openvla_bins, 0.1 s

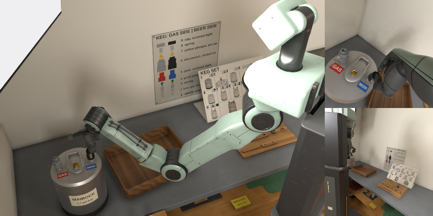R -299 167 1450, 1 82 57, -41 -52 75, 5, tips 22 39 129, 24 73 130, 8 52 87, -13 49 77. Base. Camera 2115, -3 -77 -64

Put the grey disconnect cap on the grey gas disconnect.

128 128 128 128 128 128 10 128 128 128 128 128 128 128 128 128 128 128 128 128 128 128
